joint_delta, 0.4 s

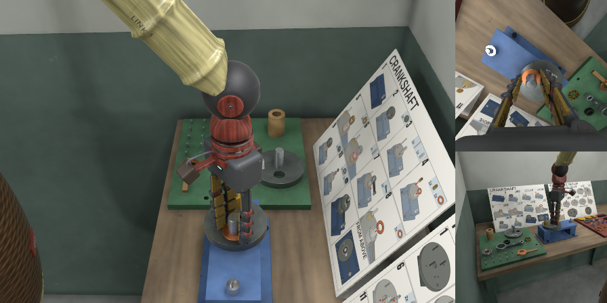R joints 18 21 32 89 0 38 -36, 574 -181 111, -1 0 -100, -31 95 0, 43. Torso joints 302. Camera 418 -713 743, 21 74 -64, 95 -31 -4

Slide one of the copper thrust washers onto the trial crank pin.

R499503502500500495501513
